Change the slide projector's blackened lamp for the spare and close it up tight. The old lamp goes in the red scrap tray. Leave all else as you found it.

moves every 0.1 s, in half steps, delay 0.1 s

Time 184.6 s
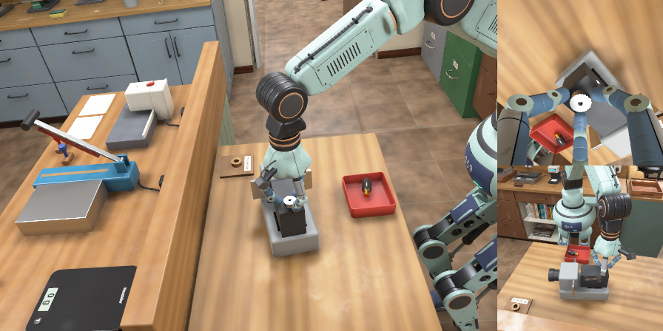C538 R503660421499600500449500586033t500476646i522512647m479512646e579572455

R500500500500380498500
R500500500500384500500
R500500500502384500500
R500500500502382498500
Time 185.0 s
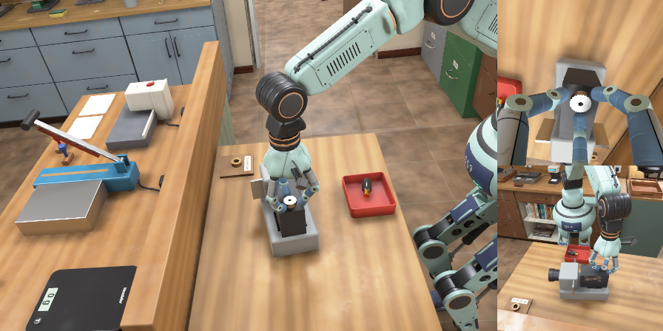C538 R503660421499600500401500516034t500475646i522512647m478512646e579572455

R500500500500380498500
R500500500500382500500
R500500500500384500500
R500500500502384498500
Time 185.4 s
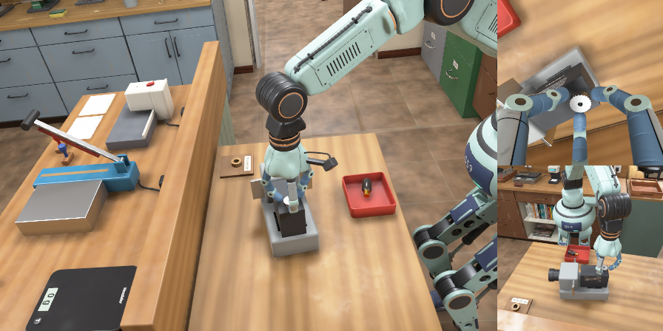C538 R503660421500600500433499426034t500475646i522512647m478512646e579572455

R500500500502382498500
R500500500500382500500
R500500500500380500500
R500500500500382500500
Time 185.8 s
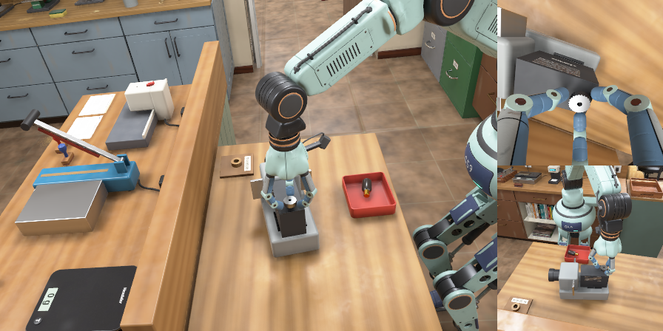C538 R503660421500600500504500400034t500475646i522512647m478512646e579572455

R500500500502382500500
R500500500502382500500
R500500500502382498500
R500500500500384498500
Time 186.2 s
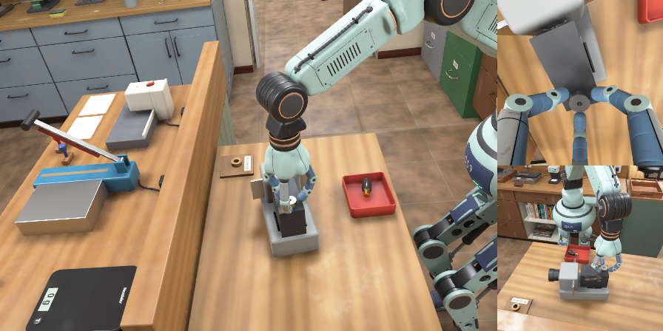C538 R503660421500600500580500440034t500475646i522512647m478512646e579572455

R500500500500382500500
R500500500500392500500
R500500500500432500500
hold
